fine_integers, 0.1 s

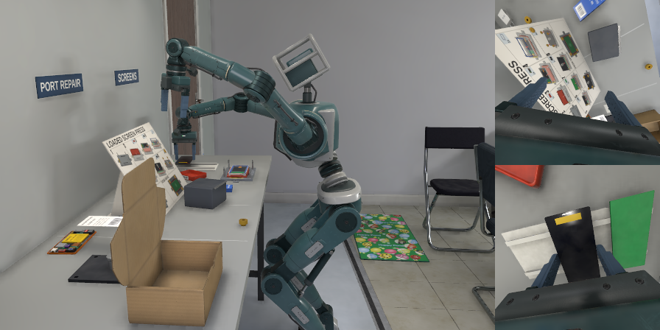R 588 -161 51, 0 0 -100, 100 5 0, 70. L 493 375 331, 12 -2 -99, -72 69 -10, 110. Base. Camera 100 1872 504, 9 -97 -23, -100 -9 -1
58794,-16097,5100,21685,22723,71,6964,49298,37490,33124,-11974,27869,-1018,11000,0,0,0

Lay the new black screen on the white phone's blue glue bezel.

56722,-15143,9100,21782,22631,82,6759,49273,37490,33142,-11971,27866,-1021,11000,-2,17,0
